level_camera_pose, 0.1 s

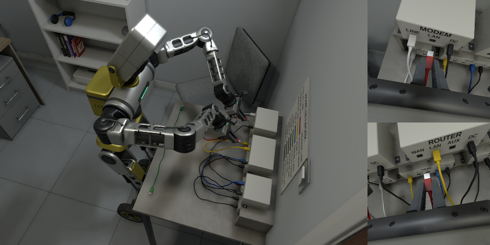R 261 1122 768, 62 76 -19, -29 0 -96, 14. L 325 1126 907, 62 76 -17, -27 0 -96, 14. Base. Camera 1285, 1 79 61, 100 -1 0
R565781442562576481471500404014 L581782477562576483473500404014 B500500500

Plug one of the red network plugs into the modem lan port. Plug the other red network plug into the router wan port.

R571781442562576482472500404000 L584782476563576483473500404000
